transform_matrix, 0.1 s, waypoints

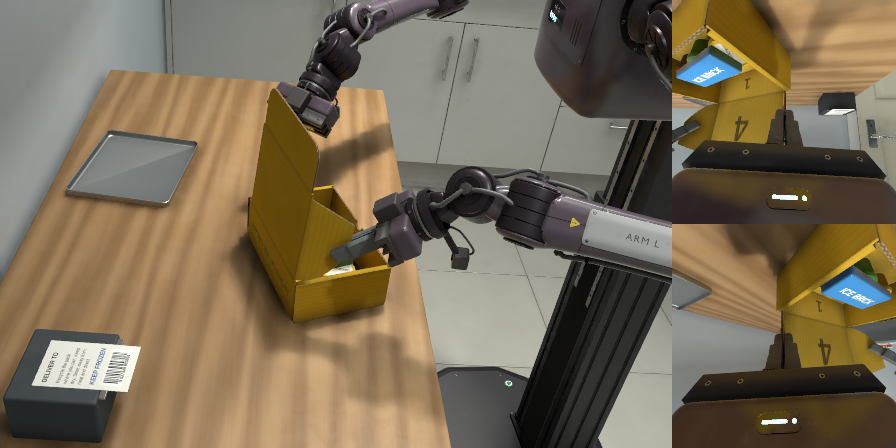R 558 -48 145, 52 60 -61, -79 61 -6, 2. L 472 209 143, 78 -18 -60, 26 96 6, 2. Base. Camera 630 1021 784, -14 -80 -58, -99 11 10
right matrix: -0.335 -0.786 0.519 0.558 -0.508 0.615 0.603 -0.048 -0.794 -0.062 -0.605 0.145; gripper: 0.002
left matrix: -0.571 0.265 0.777 0.472 0.205 0.963 -0.178 0.209 -0.795 0.058 -0.603 0.143; gripper: 0.002
base: 0.000 0.000 0.000

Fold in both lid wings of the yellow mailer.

right matrix: -0.349 -0.650 0.675 0.544 -0.386 0.756 0.529 -0.044 -0.854 -0.076 -0.515 0.137; gripper: 0.001
left matrix: -0.510 0.064 0.858 0.464 0.098 0.995 -0.016 0.197 -0.855 0.077 -0.514 0.138; gripper: 0.000
